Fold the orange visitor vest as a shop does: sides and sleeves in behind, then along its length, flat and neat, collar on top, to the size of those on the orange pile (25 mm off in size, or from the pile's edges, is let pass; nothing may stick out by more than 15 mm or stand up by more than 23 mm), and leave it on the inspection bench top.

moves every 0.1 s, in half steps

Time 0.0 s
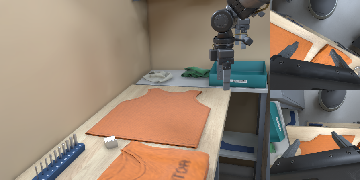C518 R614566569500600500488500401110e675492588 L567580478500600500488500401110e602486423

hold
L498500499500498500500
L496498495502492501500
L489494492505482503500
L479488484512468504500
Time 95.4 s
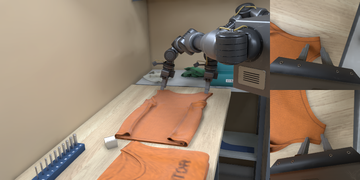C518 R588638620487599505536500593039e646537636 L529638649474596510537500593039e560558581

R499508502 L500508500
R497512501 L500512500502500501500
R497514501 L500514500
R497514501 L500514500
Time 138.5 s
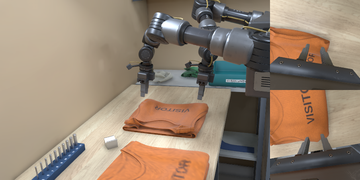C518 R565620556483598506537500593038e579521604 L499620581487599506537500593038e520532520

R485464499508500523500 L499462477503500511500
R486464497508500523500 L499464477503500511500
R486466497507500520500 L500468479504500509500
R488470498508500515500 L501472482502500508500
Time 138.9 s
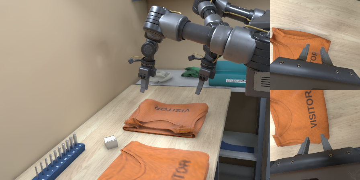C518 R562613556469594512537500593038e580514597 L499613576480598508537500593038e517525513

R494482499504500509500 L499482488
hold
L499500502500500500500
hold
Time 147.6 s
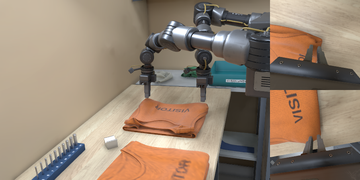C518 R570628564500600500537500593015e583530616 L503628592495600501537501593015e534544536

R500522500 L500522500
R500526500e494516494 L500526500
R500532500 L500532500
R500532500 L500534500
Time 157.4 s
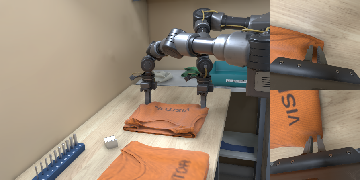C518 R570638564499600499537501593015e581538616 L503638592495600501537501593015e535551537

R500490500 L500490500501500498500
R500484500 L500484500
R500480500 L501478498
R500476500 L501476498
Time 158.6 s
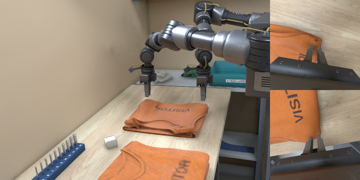C518 R570627564500600500537500593015e583529616 L504627592495600502537500593015e533542535

hold
hold
hold
R499500488 L497500489
R500498475 L493498476
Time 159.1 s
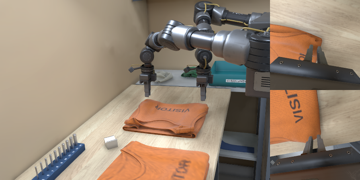C518 R570627564500600500537500593015e583529616 L504627591495600502537500593015e533542534

R499496461 L487496461
R498496453e481494460 L485496451
R500496450e480492453 L486496447
R501496453 L487494448
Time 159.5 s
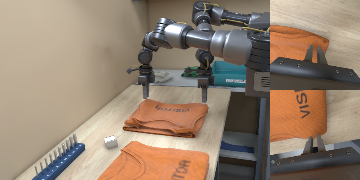C518 R570626555500600500537500593015e579528608 L501626583495600502537500593015e523538525

R500496459 L488494455
R499496468 L491496466
R501498482 L494500481
hold
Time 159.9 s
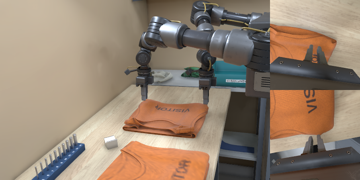C518 R570625549500600500537500593015e577527602 L499625576495600502537500593015e517536518

hold
hold
hold
L498500483
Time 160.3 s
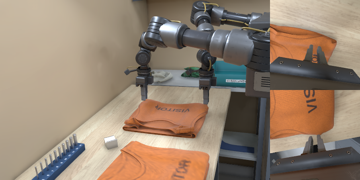C518 R570625549500600500537500593015e577527602 L499625576495600502537500593015e518536518

R499500497 L493502467
L487502452
L485502444
L482502436
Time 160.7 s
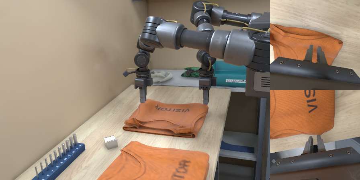C518 R570625548500600500537500593015e577527602 L497626568495600502537500593015e512535510

L484502432e468486437
L485502431
L483500430
L484502432
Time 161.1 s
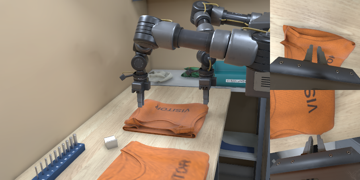C518 R570625549500600500537500593015e577527602 L493626554495600502537500593015e506532497

L485502440
L487502448
L491500459
R502500501 L495500475
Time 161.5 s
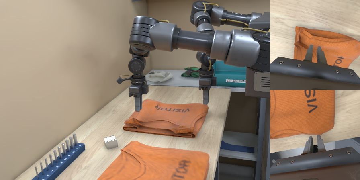C518 R570625548500600500537500593015e577527602 L491626544495600502537500593015e502532487

L499500490
hold
hold
hold
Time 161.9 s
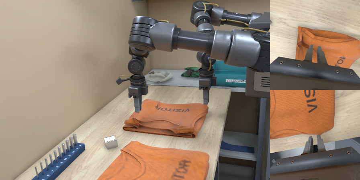C518 R570625549500600500537500593015e577527602 L490626543495600502537500593015e502532486

hold
L493502496500500500485
L485504490
L476508485
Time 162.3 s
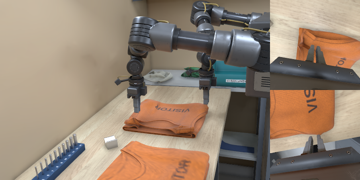C518 R570625549500600500537500593015e577527602 L489627541495600502537500593001e502532485

L473510483
L471512482
L472510480
L472510480
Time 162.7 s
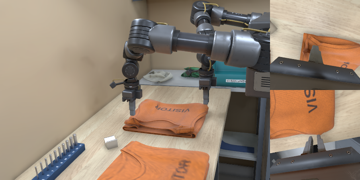C518 R570625549500600500537500593015e577527602 L483629538495600502537500593000e501534483

L472510480
L476510482
L480508487
L490508490
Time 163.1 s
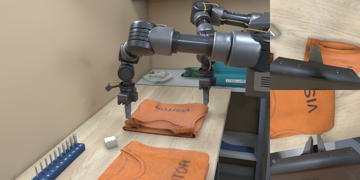C518 R570625548500600500537500593015e577527602 L478631535496600502537500593000e500535481

L499510493
L507510492
L511510492
L511512492
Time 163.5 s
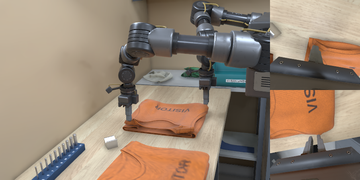C518 R570625549500600500537500593015e577527602 L480633533495600502537500593000e500536480

L512512491
L513512489
L516510488
L516510488
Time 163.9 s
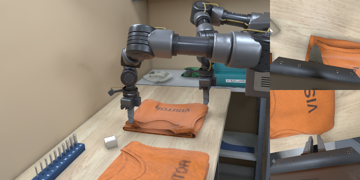C518 R570625549500600500537500593015e577527602 L482635531495600502537500593000e499537477

L517508486e499498490
L517508486
L518506484
L519506485
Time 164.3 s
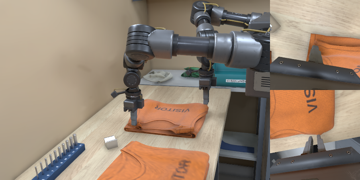C518 R570625549500600500537500593015e577527602 L485637528495600502537500593000e499537475

L518504483
L518504484
L516506488
L512508491
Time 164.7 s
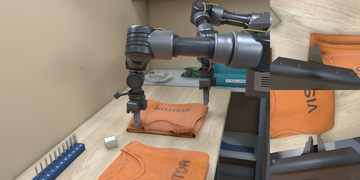C518 R570625548500600500537500593015e577527602 L488638526495600502537500593000e498538472

L507510492
L503514495
L502516496
hold
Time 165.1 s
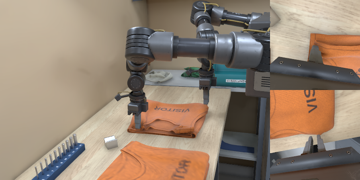C518 R570625549500600500537500593015e577527602 L489639525495600502537500593000e498539471

L501508498
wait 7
L501506498
L501500498
L501492498
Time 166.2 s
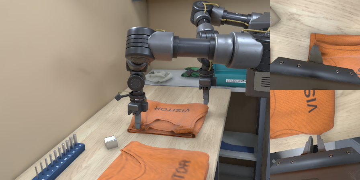C518 R570625549500600500537500593015e577527602 L489639525495600502537500593000e498539471

L501482498
L501476498
L501474498
L500472500
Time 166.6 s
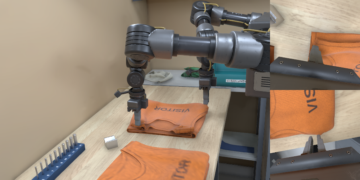C518 R570625548500600500537500593015e577527602 L489635525495600502537500593000e498536470

L499474502
L501476503
L509474505
L514470508
